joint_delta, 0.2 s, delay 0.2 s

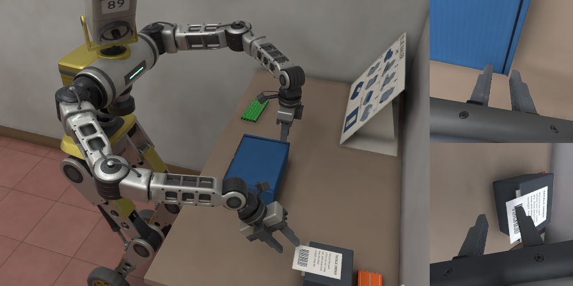R joints 81 39 -84 60 -102 46 98, 700 -274 88, 64 16 -75, 72 21 66, 40. L joints 98 17 -102 58 102 -87 -134, 569 119 117, -1 -1 -100, -10 100 -1, 25. Torso joints 347. Base. Camera 833 -993 985, -32 71 -63, 91 41 -1

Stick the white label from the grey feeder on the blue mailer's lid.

R490517493512432457608500 L502497498500497502500500 B500500500
